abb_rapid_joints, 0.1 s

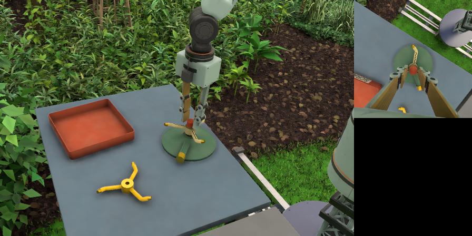R joints -50 39 115 0 25 -47, 479 527 112, 1 0 -100, -99 -13 -1, 40. Torso joints 154. Base. Camera -197 1253 833, 58 -56 -59, -66 -75 7
MoveAbsJ [-49.7,39.4,115.1,-0.5,25.2,-47.4], vmax, fine, tool0;
g_MoveTo 39.6;
Set_torso [153.9];
Set_base [0.0,0.0,0.0];

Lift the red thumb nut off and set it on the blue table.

MoveAbsJ [-49.7,39.4,115.0,-0.6,25.4,-26.3], vmax, fine, tool0;
g_MoveTo 39.7;
Set_base [-0.1,0.1,0.0];
